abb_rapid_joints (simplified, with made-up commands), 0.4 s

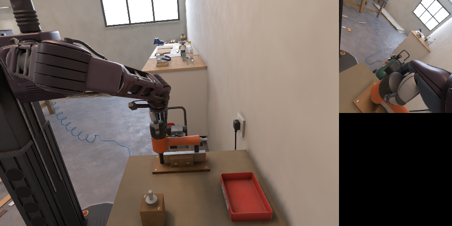R joints 97 57 -121 107 121 -40 -60, 424 -150 171, 0 -1 -100, 2 100 -1, 48, tips 13 9 105, 18 70 106, 3 71 106, -11 65 102, -23 65 92. Torso joints 720. Base. Camera 398 -809 524, 11 90 -41, 98 -15 -9
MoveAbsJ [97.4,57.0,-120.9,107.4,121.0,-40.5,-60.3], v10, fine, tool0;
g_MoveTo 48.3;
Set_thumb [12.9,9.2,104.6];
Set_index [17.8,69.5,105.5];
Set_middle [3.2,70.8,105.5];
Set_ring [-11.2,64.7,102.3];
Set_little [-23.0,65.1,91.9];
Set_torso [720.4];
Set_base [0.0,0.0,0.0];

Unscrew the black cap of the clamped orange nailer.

MoveAbsJ [92.4,43.6,-114.0,89.3,130.6,-74.4,-106.7], v200, fine, tool0;
g_MoveTo 33.7;
Set_thumb [12.7,41.8,95.9];
Set_index [17.0,49.8,102.4];
Set_middle [3.9,58.2,103.1];
Set_ring [-10.1,60.3,101.7];
Set_little [-22.9,65.0,91.9];
Set_base [-0.1,0.0,0.0];
